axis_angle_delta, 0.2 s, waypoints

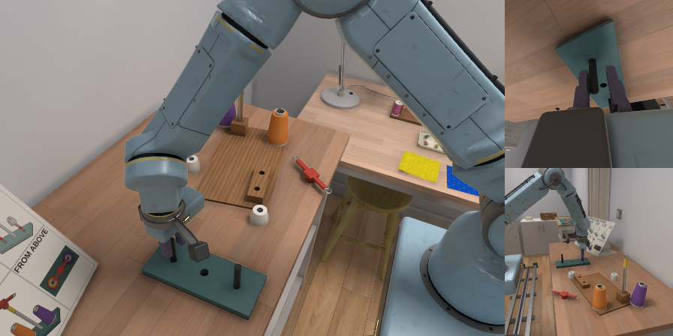R 547 154 54, 0 0 -100, -16 -99 0, 23. Camera 279 464 587, 28 -70 -65, -91 -41 6

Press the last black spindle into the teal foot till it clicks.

position: 0.0 0.1 0.4; rotation: -0.59 0.78 -0.18 0.1
